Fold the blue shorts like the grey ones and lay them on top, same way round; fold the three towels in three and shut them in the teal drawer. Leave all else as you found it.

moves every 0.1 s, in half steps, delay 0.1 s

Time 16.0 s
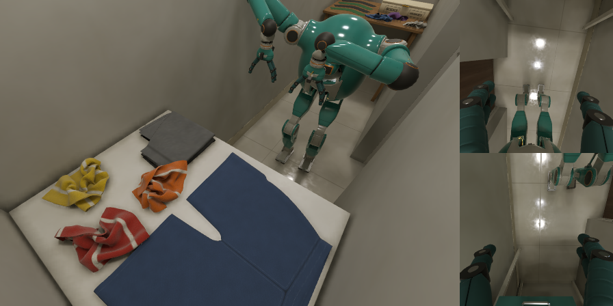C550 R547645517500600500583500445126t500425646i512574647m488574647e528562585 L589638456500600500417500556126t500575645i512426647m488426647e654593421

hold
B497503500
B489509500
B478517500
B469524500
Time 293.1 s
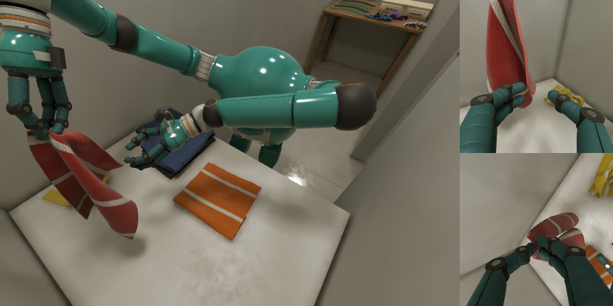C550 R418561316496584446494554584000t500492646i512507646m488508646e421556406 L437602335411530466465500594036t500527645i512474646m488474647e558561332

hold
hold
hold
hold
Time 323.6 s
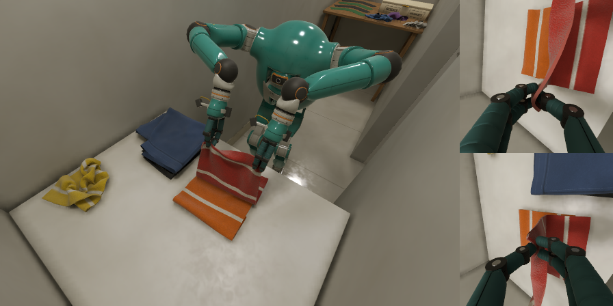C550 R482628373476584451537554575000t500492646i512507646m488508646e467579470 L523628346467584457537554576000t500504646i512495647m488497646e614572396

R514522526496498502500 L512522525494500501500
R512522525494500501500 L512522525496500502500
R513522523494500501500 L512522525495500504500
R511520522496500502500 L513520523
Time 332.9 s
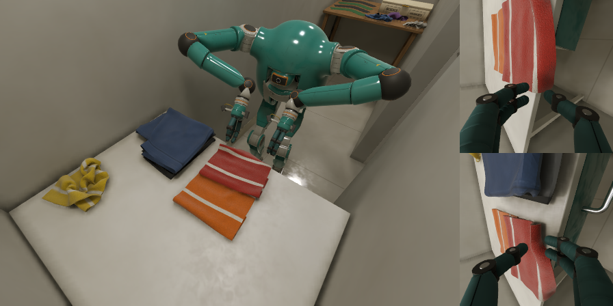C550 R499657408468566433528575560026t500478645i512521647m488521647e456591478 L545658390458566437529575560023t500520645i512481646m488481646e624582392

R502484504 L502484504
L502494501
hold
hold
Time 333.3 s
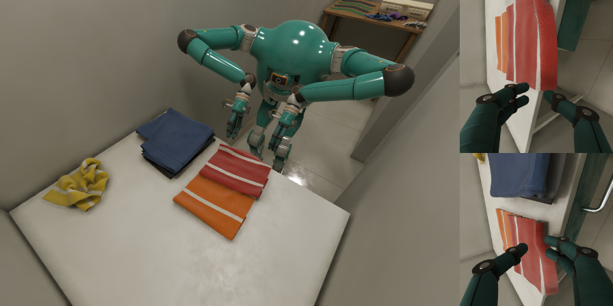C550 R500654409468567433528575560026t500478645i512521647m488521647e456590479 L545655391459566437529575560023t500520645i512481646m488481646e625580392

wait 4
B498500500
B489501499
B474502497
B459502495
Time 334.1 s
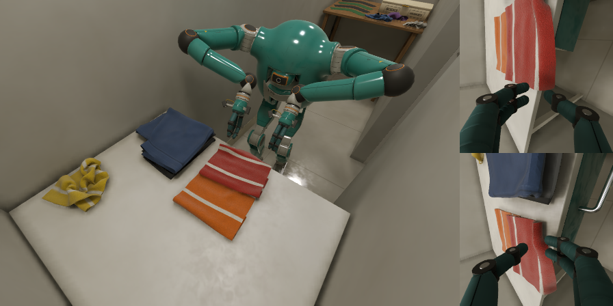C550 R501655413468567433529574560026t500478645i512521646m488521647e459590484 L547656395459566438529574560023t500520645i512481646m488481646e627580396

B449503493
B444504493
B444504493
B450503494
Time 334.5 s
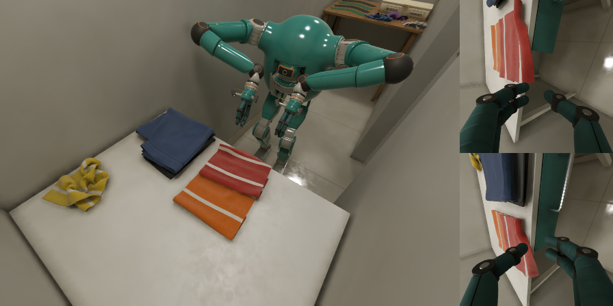C550 R513654435466567434530575559026t500478645i512521646m488521647e471590506 L558655417457566438530575559023t500520645i512481646m488481646e637580416

B459502495
B471502496
B487501498
hold
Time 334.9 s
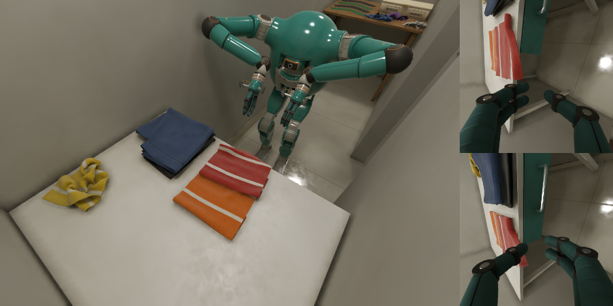C550 R519653449465566434530575559026t500478645i512521646m488521647e478590519 L564655429456566439531575558023t500520645i512481646m488481646e643580426

hold
hold
hold
hold
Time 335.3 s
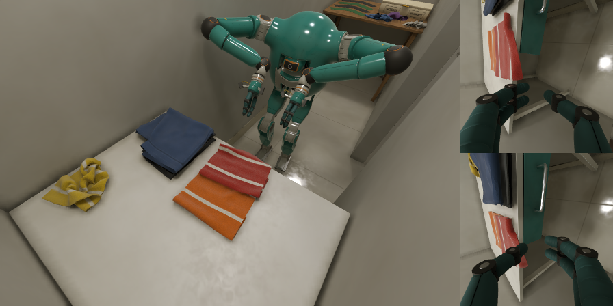C550 R518654447465567434531575559026t500478645i512521646m488521647e478590519 L563655428456566439531575559023t500520645i512481646m488481646e643580426

hold
hold
hold
R494484481504500498500t500498500i500502500m500502500 L495500497t500502500i500498500m500498500
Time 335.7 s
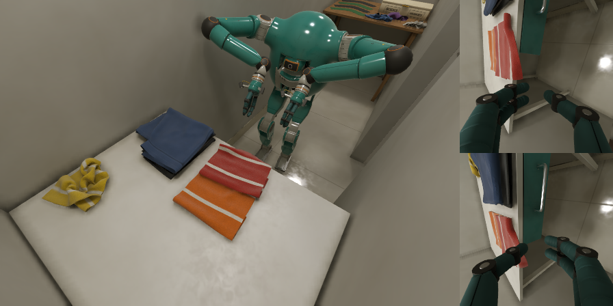C550 R518654447465567434531575559026t500478645i512521647m488521647e478590519 L563655428456566439531575559023t500520645i512481646m488481646e643580426

R483470462508500498500t500490500i500510500m500510500 L487500494501498498500t500506500i500494500m500494500
R478462454509500497500t500485500i500515500m500514500 L481500492501498496500
R479460452509500497500m500512500 L476500493501498496500i500496500
R479460452511500498500 L472500495501498496500
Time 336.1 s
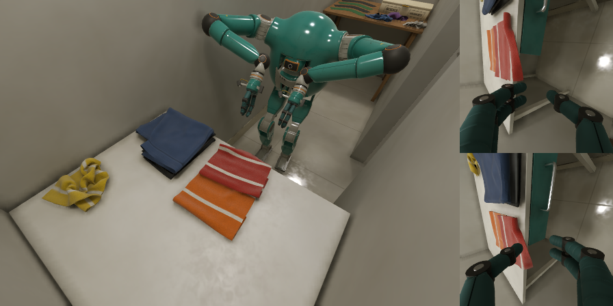C550 R515646438467572439532570564051t500465645i512533647m488533647e479585519 L560655426459567439532574559033t500526645i512475647m488476647e639580426

R481458453511500498500e517468490 L471502497502498497500
R479456459512500496500e516470491 L467502499502498497500
R479454464512500496500 L463500501501500496500
R479454466509502497500 L456502504
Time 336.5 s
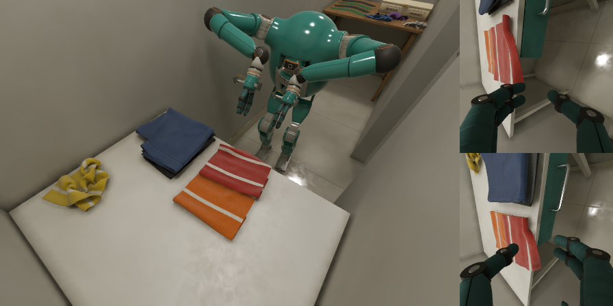C550 R511637429469578446534562571056t500463645i512536647m488535647e482579516 L552656426461569439534572560034t500526645i512475647m488475647e631580427

R481454470508502496500 L452508506501504498500
R481450475508500496500 L442508511501506498500
R481448478508500496500 L433510517501506498500
R481448478508500496500 L428514521499506497500e432512521
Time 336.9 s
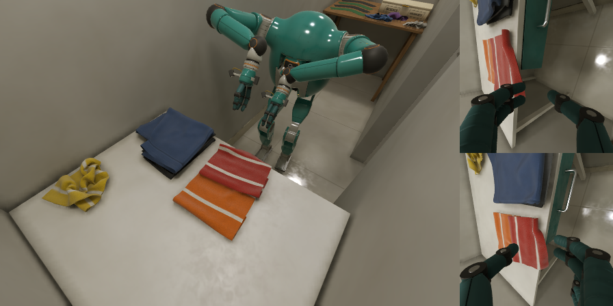C550 R507626423472583451537556574056t500463645i512536647m488535647e485576515 L539658428461570441537571560034t500526645i512475647m488475647e620582429

R483450479508500496500 L424518523498506499500e430514525
R485452483507500497500 L420518525500506500500
R486456485507500497500 L421518523500506500500
R487468487508502496500 L427524522501504498500
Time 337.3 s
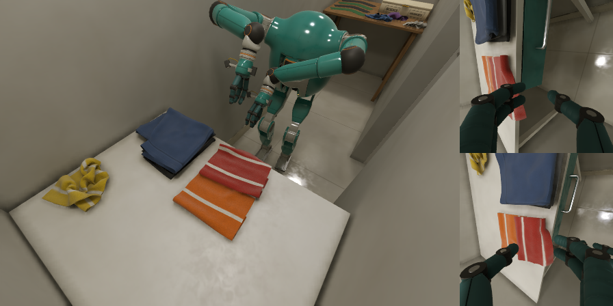C550 R504616419475587456538550578056t500463645i512536647m488535647e489572512 L522662433459570442540571558034t500526645i512475647m488475647e605586435

R491470489508502496500 L430522520500504500500
R491478492 L437524518500504500500
R492482494504500498500 L441526515
R492484494 L442530514
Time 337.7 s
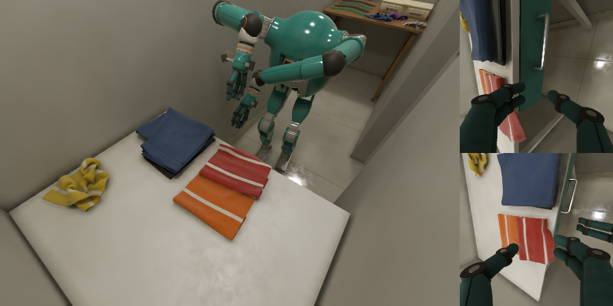C550 R502610417478589461540545580056t500463645i512536647m488535647e492571509 L507667437459571443542570557034t500526645i512475647m488475647e593593442

R493486495501500498500 L445534513
R493488495502500497500 L448534513
R495490497 L453532509
R496494499501500498500 L457534509
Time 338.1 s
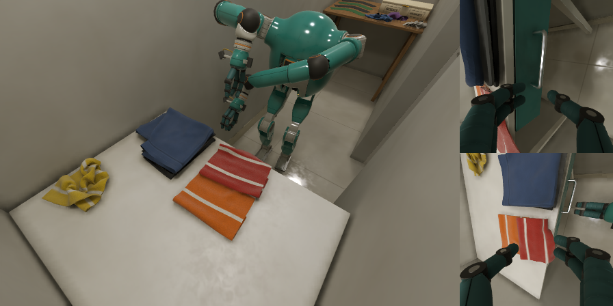C550 R500608416479590462540543581056t500463645i512536647m488535647e494571508 L496675440459571443542570557034t500526645i512475647m488475647e584602450

R497496501501500498500 L463530508
R497498501 L477518506
hold
L501500498
